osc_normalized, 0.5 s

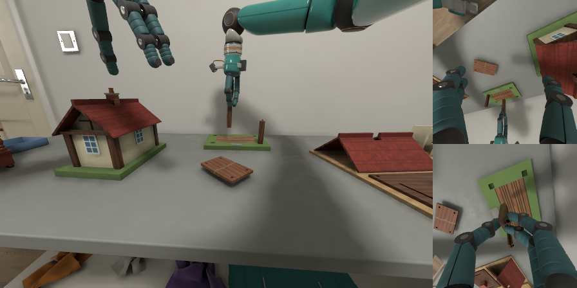R 501 -495 165, 3 -2 -100, 40 -92 3, 5, tips 0 -14 146, 12 12 147, -12 4 145. L 441 -160 238, 5 -25 -97, 99 17 0, 126, tips 0 75 145, 12 -74 147, -12 -74 147. Base. Head -46 18. Camera 159 -67 183, 66 -68 -31, -72 -70 0

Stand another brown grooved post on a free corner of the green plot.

[0.187, 0.305, -0.283, -0.016, -0.024, -0.264, 1.00, 0.000, 0.000, 0.000, 0.000, 0.000, 0.000, 0.000, 0.000, 0.000, 0.000, 0.000, 0.000, 0.000, 0.000, 0.000, -1.00, 0.000, 0.000, 0.000, 0.000, 0.000, 0.000, 0.000, 0.000, 0.000, 0.000, 0.000, 0.000, 0.000, 0.000]
